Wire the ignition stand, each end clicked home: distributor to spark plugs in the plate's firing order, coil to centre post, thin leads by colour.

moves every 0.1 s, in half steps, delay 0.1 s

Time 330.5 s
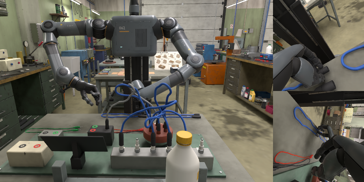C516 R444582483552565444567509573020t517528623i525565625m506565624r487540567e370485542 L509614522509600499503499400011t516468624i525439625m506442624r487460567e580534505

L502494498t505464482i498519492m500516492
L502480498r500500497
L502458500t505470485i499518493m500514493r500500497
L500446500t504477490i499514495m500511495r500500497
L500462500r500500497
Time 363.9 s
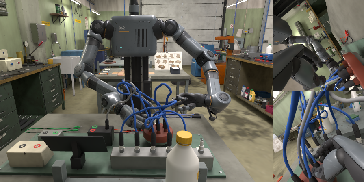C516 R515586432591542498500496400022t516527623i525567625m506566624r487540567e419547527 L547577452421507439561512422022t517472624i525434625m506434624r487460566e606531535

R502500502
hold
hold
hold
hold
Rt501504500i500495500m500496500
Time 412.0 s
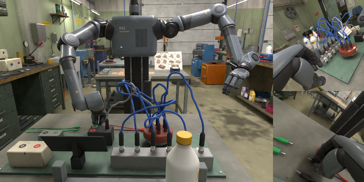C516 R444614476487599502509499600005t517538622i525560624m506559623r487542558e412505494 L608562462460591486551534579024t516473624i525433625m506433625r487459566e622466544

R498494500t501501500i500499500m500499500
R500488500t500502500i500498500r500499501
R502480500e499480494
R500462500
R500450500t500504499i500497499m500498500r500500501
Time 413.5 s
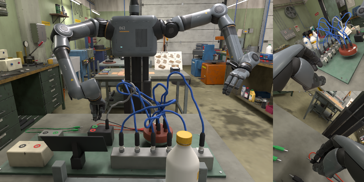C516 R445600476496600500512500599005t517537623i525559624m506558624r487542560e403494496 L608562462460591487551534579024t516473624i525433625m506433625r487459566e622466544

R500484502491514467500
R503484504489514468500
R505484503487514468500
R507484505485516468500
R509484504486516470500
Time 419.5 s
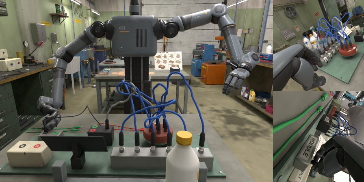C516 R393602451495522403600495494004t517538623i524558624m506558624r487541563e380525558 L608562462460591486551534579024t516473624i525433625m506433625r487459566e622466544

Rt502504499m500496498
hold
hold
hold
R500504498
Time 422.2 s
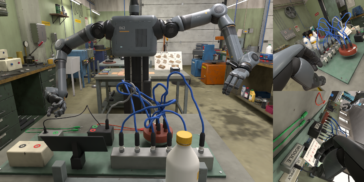C516 R394592468495522403600495494021t517528623i525566624m506566624r487541566e374512573 L608562462460591486551534579024t516473624i525433625m506433625r487459566e622467544

R500500502502500500500m500501500
R501498506508500498500m500500501
R504494507517504494500
R505494503525506491500
R506498499530506488500
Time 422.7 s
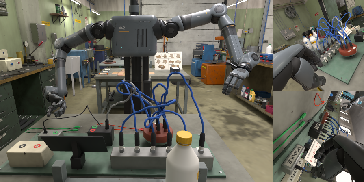C516 R394591468494528404599493492022t517528623i525566624m506566625r487541567e373510574 L608562462460591486551534579024t516473624i525433625m506433625r487459566e622466544

R507502496532508485500
R509506494531510483500
R509508492529510484500
R510510490529508484500
R514510489529510482500
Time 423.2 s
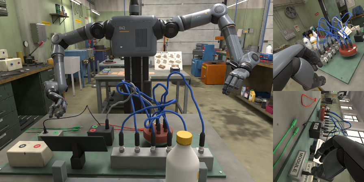C516 R396593468493555417597484481021t517528623i525566624m506566625r487541567e371503570 L608562462460591486551534579024t516473624i525433625m506433625r487459566e622466544

R520510490527510480500
R525510493527510480500
R530510496527512480500
R537508500524514479500
R546508503524514477500
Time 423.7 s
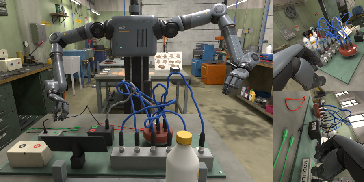C516 R402597466497575434590474466021t517528623i525566624m506566625r487541567e370502565 L608562462460591487551534579024t516473624i525433625m506433625r487459566e622466544

R552508505524514477500
R557506509522514477500
R564504513520516477500
R571504516520516477500
R573504517519518476500
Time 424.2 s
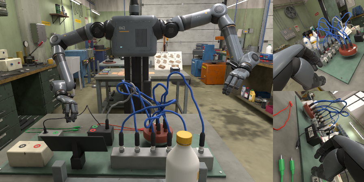C516 R417599468507587451578465448021t517528623i525566624m506566625r487541567e371506566 L608562461460591487551534579024t516473624i525433625m506433625r487459566e622466544

R568506514517518476500
R557508507515518476500
R547510498515520476500
R535514491515520474500
R525518484513520475500
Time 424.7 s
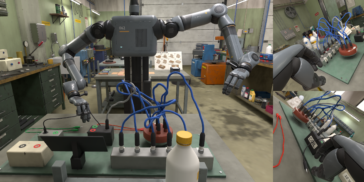C516 R434601471520591464558459429021t517528623i525566624m506566625r487541567e380523576 L608562462460591486551534579024t516473624i525433625m506433625r487459566e622466544

R516518480508514482500
R508516480506510489500
R503508487
hold
hold
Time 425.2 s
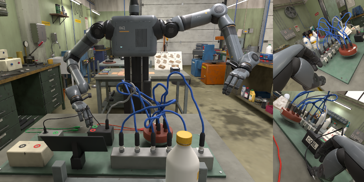C516 R439605467529590468543458420021t517528623i525566624m506566625r487541567e386531575 L608562462460591487551534579024t516473624i525433625m506433625r487459566e622466544

hold
hold
R506512480500500498500
R511524463
R507526466
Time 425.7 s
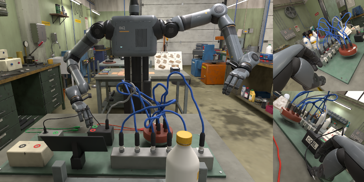C516 R439606466530590468543457420021t517528623i525566624m506566625r487541567e386532573 L608562462460591486551534579024t516473624i525433625m506433625r487459566e622466544

R504520481
R501512494
R498510502
R499510513t499497501
R497508523
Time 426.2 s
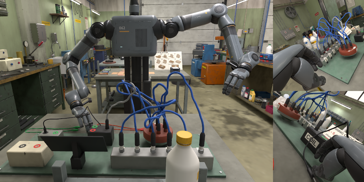C516 R441610460530590468543457421018t518531622i525566624m506566625r487541567e387534567 L608562462460591486551534579024t516473624i525433625m506433625r487459566e622466544

R494508538t499494502
R489506553t498492502
R484506569t498490502
R483502577t499496501
R482500579t500501500
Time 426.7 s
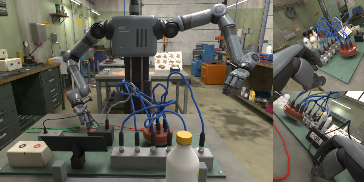C516 R438611472530590468543457420023t516526624i525566624m506566625r487541567e385530575 L608562462460591487551534579024t516473624i525433625m506433625r487459566e622467544

R482500579
R481500575e475446528
R483500567500498500500
R490500541
hold
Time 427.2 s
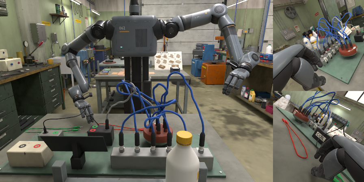C516 R433611492530590468543457420022t516527624i525566624m506566625r487541567e379518585 L608562462460591486551534579024t516473624i525433625m506433625r487459566e622467544

R500502500500500500500
hold
R500500500
Re509508512
R498500500e517516521
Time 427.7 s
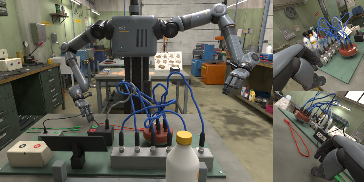C516 R433611494530590468543457421022t516527624i525566624m506566625r487541567e379516585 L608562462460591487551534579024t516473624i525433625m506433625r487459566e622466544

Re519518523
hold
Re516516519
R498500498
R498502500500502500500e520516518
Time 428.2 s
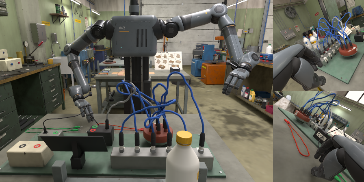C516 R433611494530590468543457421022t516527624i525566624m506566625r487541567e383520590 L608562462460591486551534579024t516473624i525433625m506433625r487459566e622466544

Re523518520
Re522518518
R500500500e520516516
R499498496500502500500e519516514
R499492486502506502500e514512509
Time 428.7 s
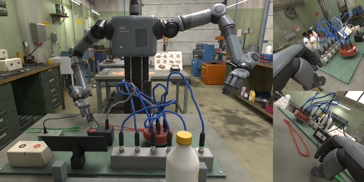C516 R433611494530590468543457420022t516527624i525566624m506566625r487541567e388525594 L608562462460591486551534579024t516473624i525433625m506433625r487459566e622466544

R503484473503514505500e513512505
R508486468508522507500e525522511
R510492471510528508500
R511494475512530508500
R512498479512530508500
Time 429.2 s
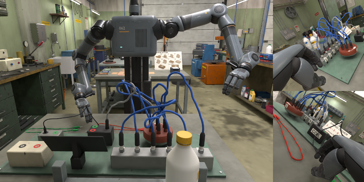C516 R434609487521593469532463413022t516527624i525566624m506566625r487541567e395530597 L608562462460591486551534579024t516473624i525433625m506433625r487459566e621466544

R512500477512530508500
R514502479514530507500
R514500477513530505500
R514500477513530505500
R514502477513532505500
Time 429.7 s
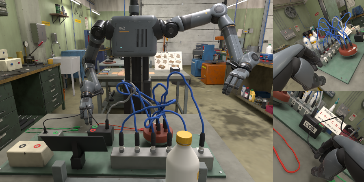C516 R437608481507597477507476403022t516527624i525566624m506566625r487541567e411542598 L608562462460591486551534579024t516473624i525433625m506433625r487459566e621466544

R513502473513532503500e576540474
R507504466513530503500e568538461
R506504460513528501500e551534451
R504504462511522502500e524526448
R501502467506514501500
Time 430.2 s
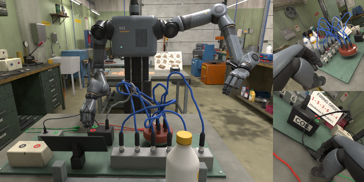C516 R439609473499599488480488403022t516527624i525566624m506566625r487541567e428552590 L608562462460591486551534579024t516473624i525433625m506433625r487459566e622466544

R498502482
hold
hold
hold
hold
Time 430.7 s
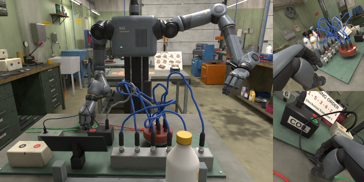C516 R439610469498600491474491404022t516527624i525566624m506566625r487541567e430554584 L608562462460591486551534579024t516473624i525433625m506433625r487459566e622466544

R500502498502500500500
R502506491502504500500
R505510487504508499500
R506510491
R504510499504502499500
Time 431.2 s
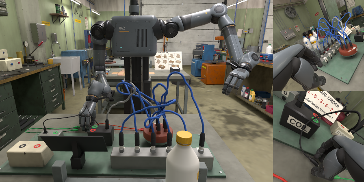C516 R440611467498600493471493404022t516527624i525566624m506566625r487541567e431555582 L608562462460591486551534579024t516473624i525433625m506433625r487459566e622466544

R500508508506500499500
R500506512
R501504516502500500500
R501506516
R500508510502500500500i500499500
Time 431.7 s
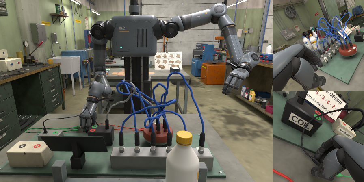C516 R440612469499600496471496404022t516527624i525566624m506566625r487541567e432555582 L608562462460591486551534579024t516473624i525433625m506433625r487459566e622466544

R500510502
R500510498502500500500
Rt501500500
hold
hold
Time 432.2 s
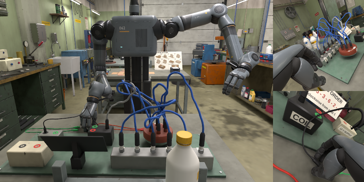C516 R441613470499600497471497404022t516527624i525566624m506566625r487541567e432555582 L608562462460591486551534579024t516473624i525433625m506433625r487459566e622466544

hold
Rt502502500m500499500
R498508500t501506500i500501500m500494500
R498506500
Rm500494500
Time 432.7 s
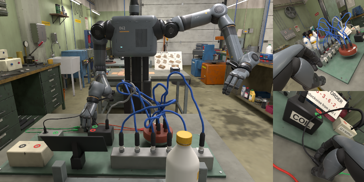C516 R440613470499600497471497404021t516528624i525566625m506565625r487541567e432555582 L608562462460591486551534579024t516473624i525433625m506433625r487459566e622466544

Rt500507499m500494499
Rt500507499m500494499
Rm500494499
Rt501506500m500495500
Rt501503499i500499500m500500499
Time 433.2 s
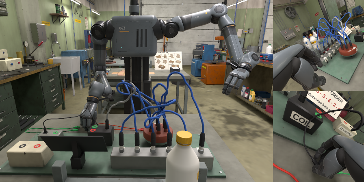C516 R441613470499600497471497404011t516533624i525567625m506556624r487541567e432555582 L608562462460591486551534579024t516473624i525433625m506433625r487459566e622466544

Rt501508497i500497499m500498498r500500498
Rt502513495i500494499m500496497r500500497
R500504498
R500500498m500494497r500500497
R500496502t501510497r500500497
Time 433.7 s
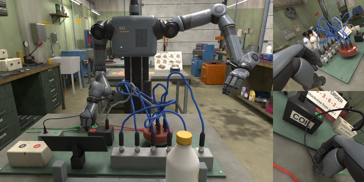C516 R440613470499600497471497404007t517536623i525565624m506556624r487541564e432555582 L608562462460591486551534579024t516473624i525433625m506433625r487459566e622466544

R501492506m500493497
R501486514i500495498r500500497
R500482520
R501488516
Rt501511497i500496499r500501497
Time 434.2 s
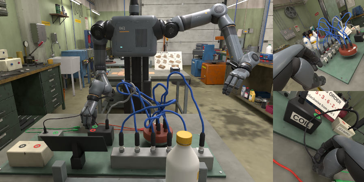C516 R441611473499600497471497404007t517536623i525564624m506555624r487541560e432554586 L608562462460591487551534579024t516473624i525433625m506433625r487459566e622466544

hold
R500500498
hold
Rm500493497r500501499
hold
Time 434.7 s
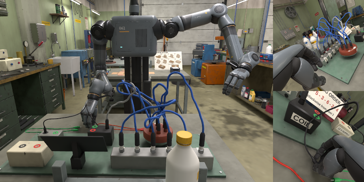C516 R441610473499600497471497404007t517536623i525564624m506555624r487542557e432554586 L608562461460591487551534579024t516473624i525433625m506433625r487459566e622466544

hold
hold
hold
R499496523500502500500
R496492548500504500500
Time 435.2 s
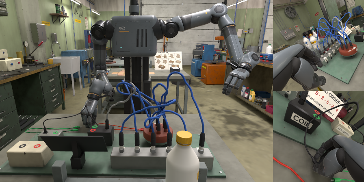C516 R441610474499600497470497405007t517536623i525564624m506555624r486543557e432554586 L608562462460591487551534579024t516473624i525433625m506433625r487459566e622466544

R485494566500510500500
R474498571500518500500e512470565
R466504572500522500500
R465510567500522500500e508468556
R478518554500516500500e500474541
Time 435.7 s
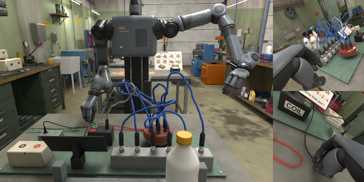C516 R435609492499600497457497410007t517536623i525564624m506555624r486543557e435547601 L608562462460591486551534579024t516473624i525433625m506433625r487459566e622466544

R489520537500510500500e493482524
R498514519e492492510
hold
R500502500
hold
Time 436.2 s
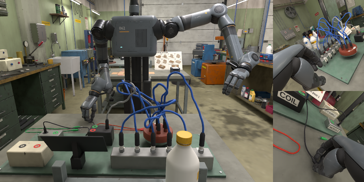C516 R433613498499600497452497413007t517536623i525564624m506555624r486543557e434543608 L608562462460591486551534579024t516473624i525433625m506433625r487459566e621466544

hold
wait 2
R500502500t500508497i500497499m500494497
R500506500t500503499i500499500m500498499
Rt500499500i500501500m500501500
Rt500499500i500502500m500502500
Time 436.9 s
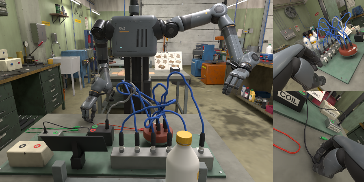C516 R433613498499600497452497413007t516536623i525564624m506555624r486543557e434543607 L608562462460591486551534579024t516473624i525433625m506433625r487459566e621466544

R500500500t500498500i500502500m500502500
R500496500t500497500i500503500m500502500
R500488500t500495500i500504500m500504500
R500478500i500502500
R500468500t500496500m500505500r500499502
